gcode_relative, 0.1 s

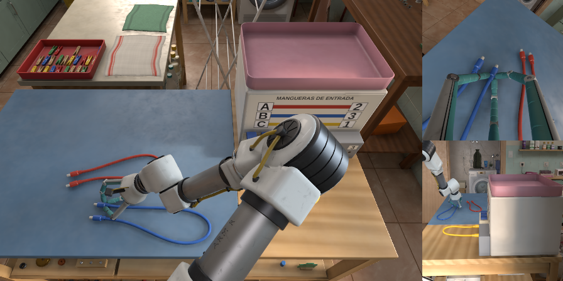R 461 -30 10, 11 70 -71, 99 -15 0, 10, tips 0 -14 197, 10 8 197, -3 7 194. Camera 90 -315 771, 61 -7 -79, -12 -99 0

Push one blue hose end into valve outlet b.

G91 G1 X0.0 Y0.0 Z0.0 A0.0 B0.0 C0.0 S0.0
M100 (thumb) 0.0 3.5 -1.4
M100 (index) -4.6 -2.5 -2.0
M100 (middle) 3.3 -1.9 -1.7
